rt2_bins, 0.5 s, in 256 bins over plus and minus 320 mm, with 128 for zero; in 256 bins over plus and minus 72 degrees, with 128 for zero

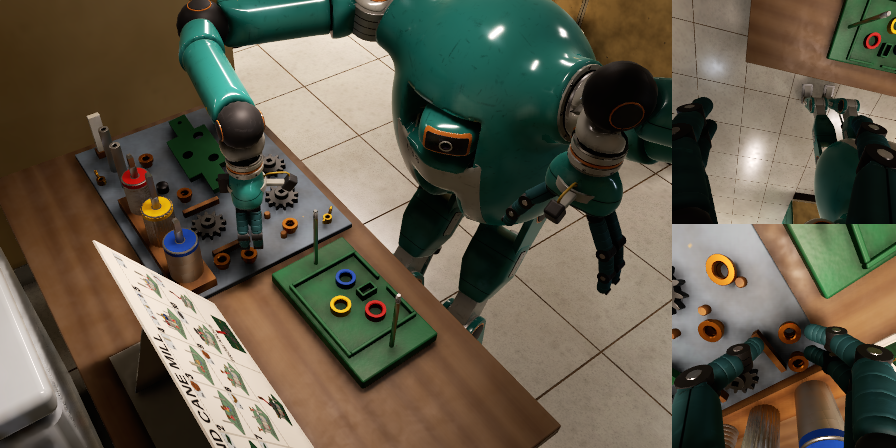R 476 -133 83, 0 0 -100, 64 77 1, 38, tips 0 -28 145, 12 27 147, -12 27 147. L 324 333 305, 0 0 -100, 0 -100 0, 126, tips 0 75 145, 12 -74 147, -12 -74 147. Base. Camera 926 521 928, -49 -48 -73, -72 70 2

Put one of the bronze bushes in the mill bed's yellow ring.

0 131 127 128 128 129 118 179 128 128 128 128 128 128 128 128 128 128 128 128 128 128 128 0 128 128 128 128 128 128 128 128 128 128 128 128
